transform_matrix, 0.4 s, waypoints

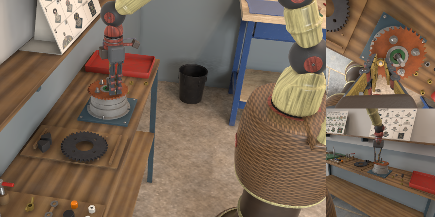R 659 20 123, 0 0 -100, 52 -85 0, 16. Base. Camera 373 1166 800, 7 -84 -54, -99 -12 6
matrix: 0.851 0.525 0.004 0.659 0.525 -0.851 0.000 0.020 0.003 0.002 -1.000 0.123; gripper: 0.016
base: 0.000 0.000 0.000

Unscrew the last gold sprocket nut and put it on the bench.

matrix: 0.122 0.993 0.005 0.658 0.993 -0.122 0.002 0.021 0.003 0.004 -1.000 0.123; gripper: 0.009
